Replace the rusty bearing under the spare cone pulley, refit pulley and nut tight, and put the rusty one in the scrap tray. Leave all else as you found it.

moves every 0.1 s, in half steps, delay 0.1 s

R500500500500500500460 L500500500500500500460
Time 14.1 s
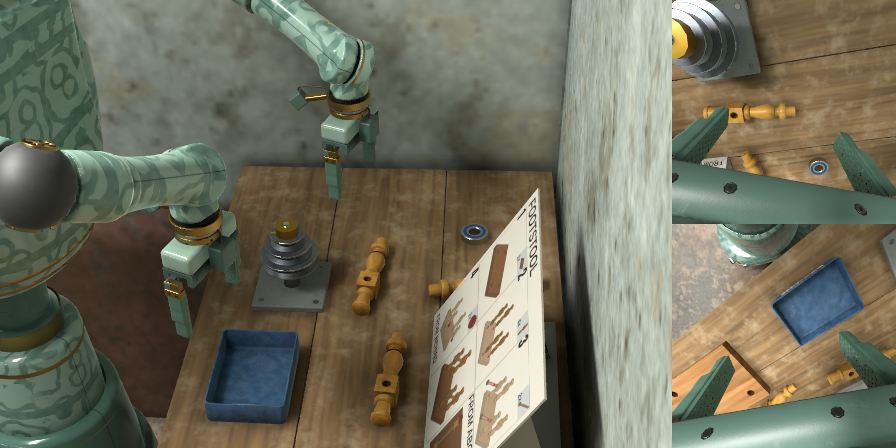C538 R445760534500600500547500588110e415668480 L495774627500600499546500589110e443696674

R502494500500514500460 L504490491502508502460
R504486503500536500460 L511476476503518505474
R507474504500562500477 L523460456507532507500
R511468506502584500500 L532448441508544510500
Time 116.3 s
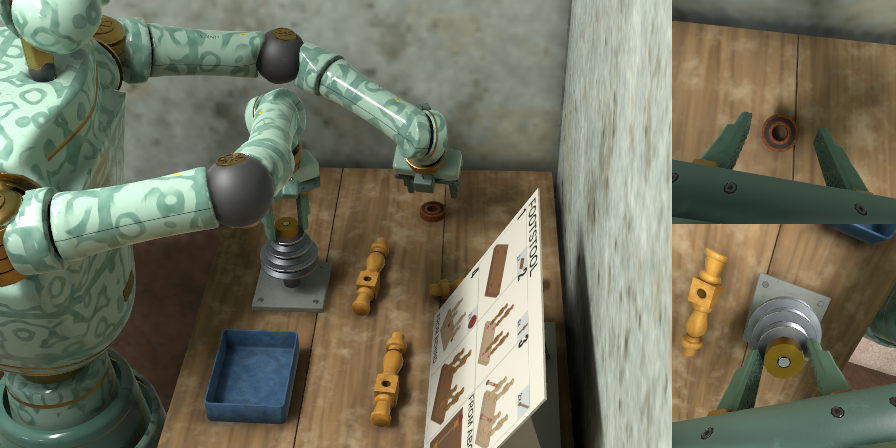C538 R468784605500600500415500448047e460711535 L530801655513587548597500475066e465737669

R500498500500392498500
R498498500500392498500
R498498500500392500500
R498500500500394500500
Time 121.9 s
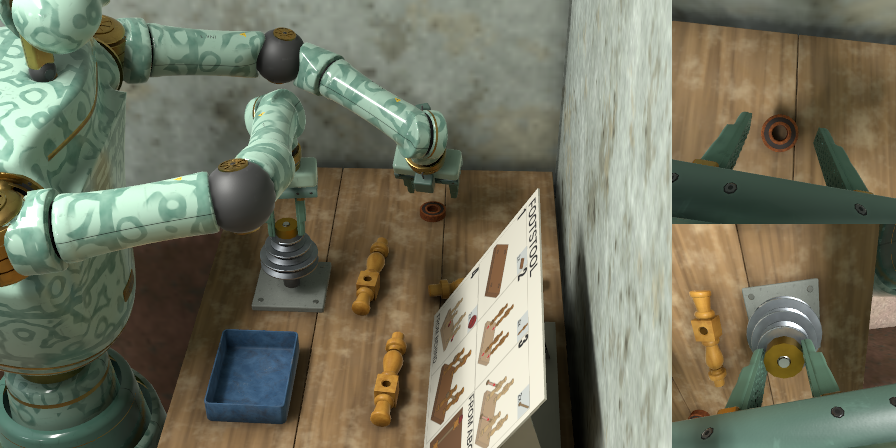C538 R468784605500600500400500501036e460714535 L530801655513587548597500475066e465737669

R498498500500470500500
R500498500500436500500
R500498500500406500500
R498500500500390500500
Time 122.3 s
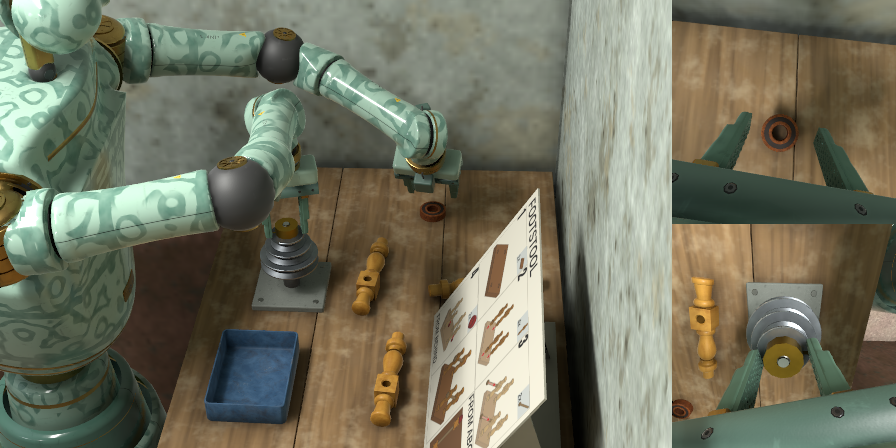C538 R468784605500600500403500478047e460712535 L530801655513587548597500475066e465737669

R498500500500386500500
R498498500500386500500
R500498500500386500500
R500498500500386498500
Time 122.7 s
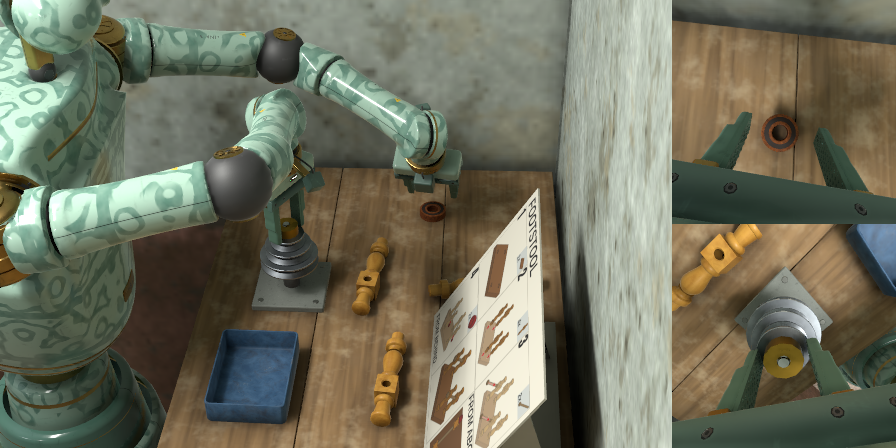C538 R468784605500600500449500414047e459709536 L530801655513587548597500475066e465737669

R498500500500386498500
R498500500500386500500
R498498500500386500500
R500498500500386500500
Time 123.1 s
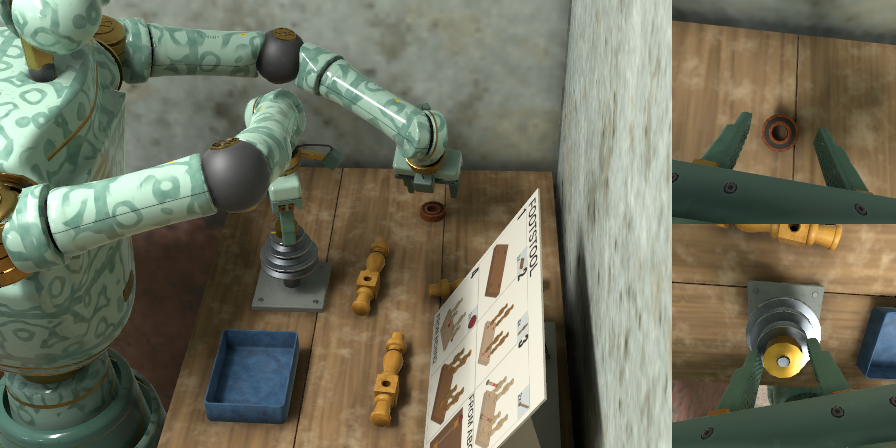C538 R468784605500600500528500404047e459707537 L530801655513587548597500475066e465737669

R498500500500384500500
R498500500500386500500
R500498500502386498500
R500498500502386500500
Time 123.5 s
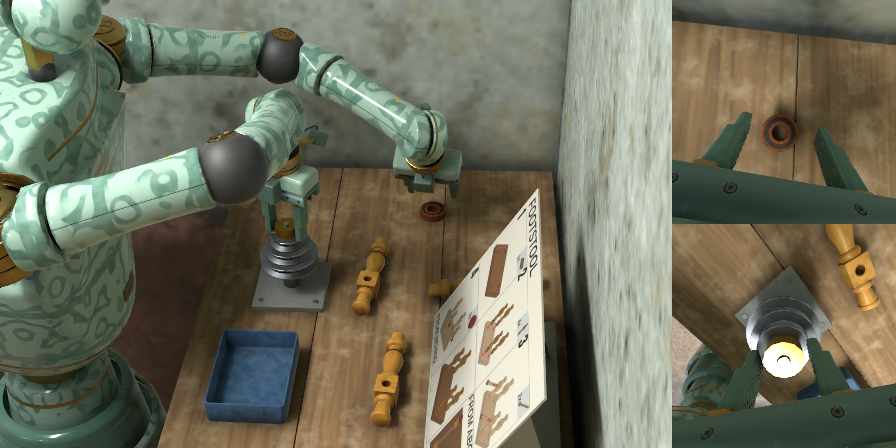C538 R468784605500600500590500456047e458705538 L530801655513587548597500475066e465737669

R498498500500386500500
R498500500500386498500
R498500500500386498500
R500498500500386500500
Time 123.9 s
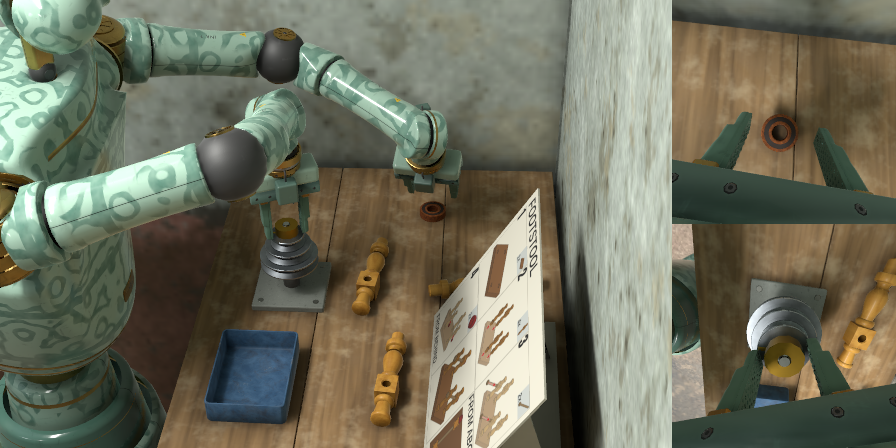C538 R468784605500600500593500536047e458703538 L530801655513587548597500475066e465737669

R500498500500386500500
R500498500500386500500
R498500500500392500500
R498500500500422498500
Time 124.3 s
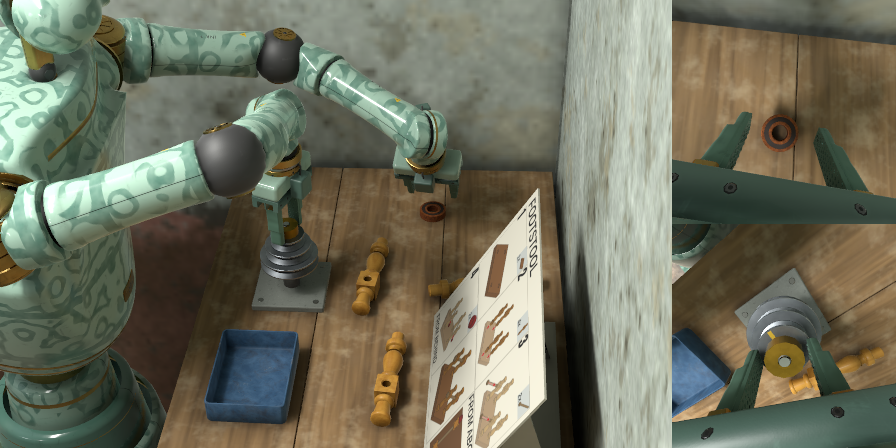C538 R468784605500600500537500593047e458702539 L530801655513587548597500475066e465737669

R498500500500456498477
R500498500500480500500
R500498500500498500500
R498498498500540500500
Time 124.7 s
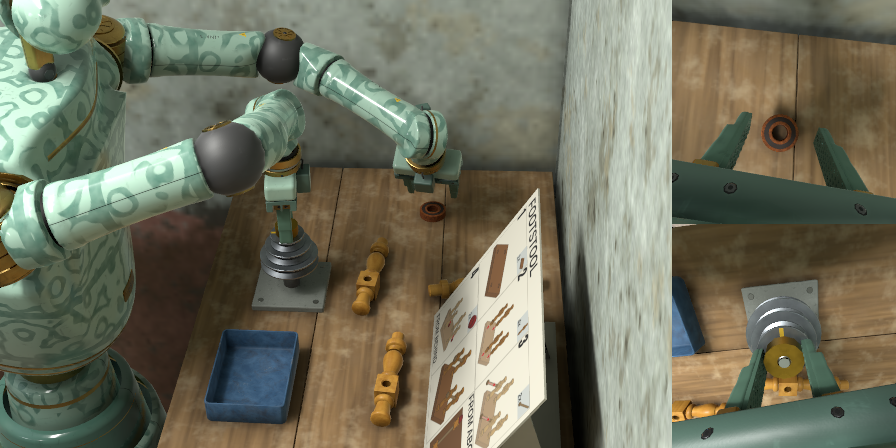C538 R468784605500600501499499600037e457701539 L530801655513587548597500475066e465737669

R498498498500580502500
R498498498500602502500
R498498498500606500500
R498498498500606502500
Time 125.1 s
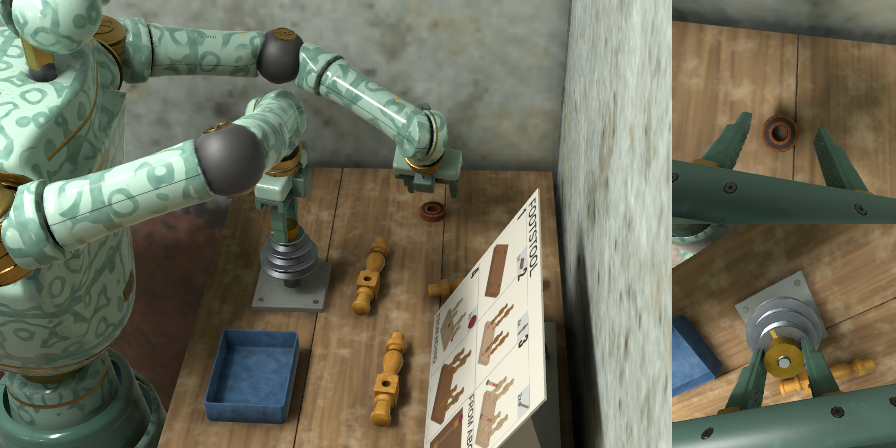C538 R468784605500600501542499591036e458702539 L530801655513587548597500475066e465737669

R498498498500606502500
R498498498500606502500
R498498498500606502500
R498498498500606502500
